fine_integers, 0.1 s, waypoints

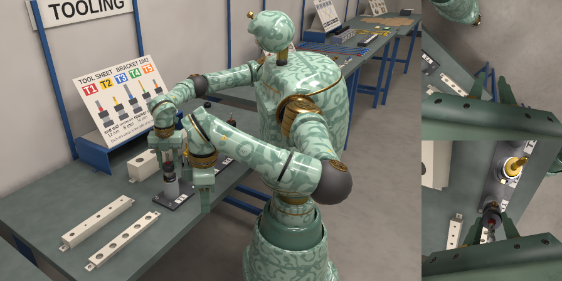R 490 110 964, 0 0 -100, -99 11 0, 41. L 368 457 1064, 0 0 -100, 0 100 0, 30. Base. Camera 367 1116 1602, -2 -88 -48, -100 5 -4
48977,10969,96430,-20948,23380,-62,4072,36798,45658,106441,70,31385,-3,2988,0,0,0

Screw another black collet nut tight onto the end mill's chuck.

49021,11052,96417,-13698,28172,-72,5188,36822,45622,106525,71,31312,-130,2988,-28,-2,11
